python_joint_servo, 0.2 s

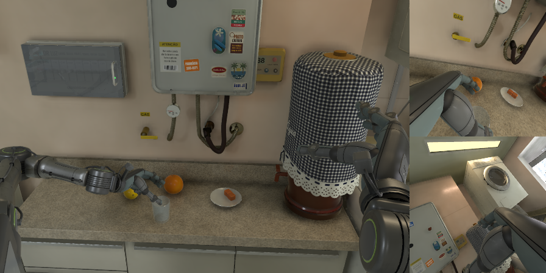R joints 74 29 91 73 -61 62, 710 -59 605, -2 99 -15, 91 8 40, 114, tips 18 -13 147, 25 124 148, 5 125 149, -15 125 145, -33 123 122. L joints -9 81 137 20 -75 141, 531 545 115, 72 -22 -66, -30 -95 -1, 92, tips 18 -1 148, 28 -110 149, 8 -111 149, -11 -48 78, -26 -46 71. Torso joints 682. Camera 305 -470 854, 33 83 -44, 93 -36 1
right.servo_j([1.293, 0.513, 1.596, 1.277, -1.057, 1.082])
right.gripper.move(0.114)
right.move_thumb(0.018, -0.013, 0.147)
right.move_index(0.025, 0.124, 0.148)
right.move_middle(0.005, 0.125, 0.149)
right.move_ring(-0.015, 0.125, 0.145)
right.move_little(-0.033, 0.123, 0.122)
left.servo_j([-0.158, 1.406, 2.395, 0.352, -1.306, 2.467])
left.gripper.move(0.092)
left.move_thumb(0.018, -0.001, 0.148)
left.move_index(0.028, -0.110, 0.149)
left.move_middle(0.008, -0.111, 0.149)
left.move_ring(-0.011, -0.048, 0.078)
left.move_little(-0.026, -0.046, 0.071)
torso.move(0.682)

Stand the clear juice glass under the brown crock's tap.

right.servo_j([1.293, 0.512, 1.594, 1.276, -1.058, 1.081])
left.servo_j([-0.260, 1.492, 2.425, 0.294, -1.224, 2.590])
left.move_index(0.028, -0.111, 0.149)
left.move_little(-0.025, -0.046, 0.070)
